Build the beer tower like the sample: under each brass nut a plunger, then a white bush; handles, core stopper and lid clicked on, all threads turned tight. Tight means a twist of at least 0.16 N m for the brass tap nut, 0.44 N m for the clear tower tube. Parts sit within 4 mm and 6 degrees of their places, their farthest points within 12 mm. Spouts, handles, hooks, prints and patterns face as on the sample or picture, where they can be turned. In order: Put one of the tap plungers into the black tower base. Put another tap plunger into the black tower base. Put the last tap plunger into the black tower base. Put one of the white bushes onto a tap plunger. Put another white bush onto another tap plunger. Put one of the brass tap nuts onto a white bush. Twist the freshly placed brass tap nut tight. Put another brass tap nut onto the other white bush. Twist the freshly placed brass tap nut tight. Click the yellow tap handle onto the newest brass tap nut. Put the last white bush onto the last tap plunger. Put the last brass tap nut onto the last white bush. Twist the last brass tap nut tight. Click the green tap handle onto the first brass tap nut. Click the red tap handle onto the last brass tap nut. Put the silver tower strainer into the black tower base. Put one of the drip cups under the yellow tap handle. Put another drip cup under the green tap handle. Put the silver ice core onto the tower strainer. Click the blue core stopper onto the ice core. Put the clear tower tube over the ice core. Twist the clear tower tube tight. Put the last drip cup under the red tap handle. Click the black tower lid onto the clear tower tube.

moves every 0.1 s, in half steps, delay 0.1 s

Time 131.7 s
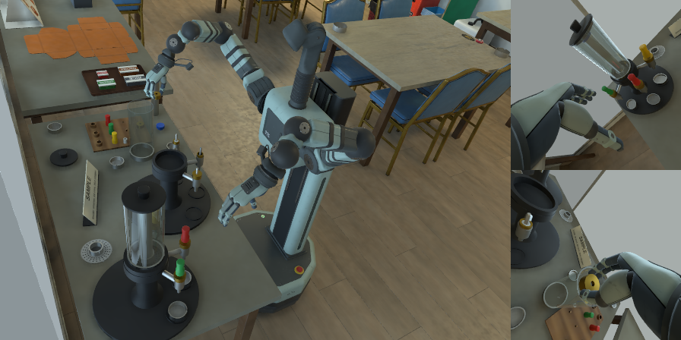C541 R443722587500600501438501422027t513520604i519558606m505560605r492536547e493681660 L521698432500600500585500553080t513510603i518411604m503411605r489410602e599664477

R564496411498478500500
R564502409498476500500
R562512409500476500500
R555524418500478500500t501513497i500494498m500494498
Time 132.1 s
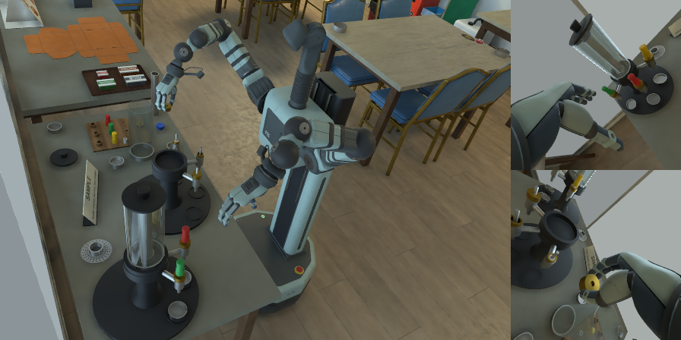C541 R455721568500600500452500412027t513520604i519558606m505560605r492536547e491675651 L522698432500600500585500553080t513510603i518411604m503411605r489410602e599664477

R548536430498478500500t501511497m501495498
R534542451498484500500i500495498e475512468
R516540477i499495499e479516482
R504530496t501510498i499496499m500496499
